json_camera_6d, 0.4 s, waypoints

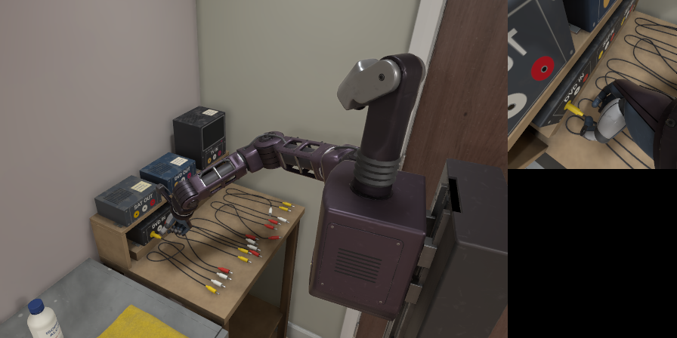R -268 199 1112, -62 77 17, 30 3 95, 10, tips 15 23 90, 14 56 92, 5 37 62, -8 34 55, -18 33 49. Base. Camera 1619, 3 -86 -51
{"arm": {"position": [-0.268, 0.199, 1.112], "rotation": [-0.728, -0.639, 0.247, 0.296, 0.031, 0.955], "gripper": 0.010, "thumb": [0.015, 0.023, 0.090], "index": [0.014, 0.056, 0.092], "middle": [0.005, 0.037, 0.062], "ring": [-0.008, 0.034, 0.055], "little": [-0.018, 0.033, 0.049]}, "base": [0.000, 0.000, 0.000]}

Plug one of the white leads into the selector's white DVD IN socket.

{"arm": {"position": [-0.222, 0.211, 1.093], "rotation": [-0.896, -0.307, -0.321, -0.305, -0.098, 0.947], "gripper": 0.010, "thumb": [0.015, 0.022, 0.091], "index": [0.014, 0.055, 0.092], "middle": [0.005, 0.036, 0.062], "ring": [-0.008, 0.034, 0.055], "little": [-0.018, 0.033, 0.049]}, "base": [0.000, 0.000, 0.000]}
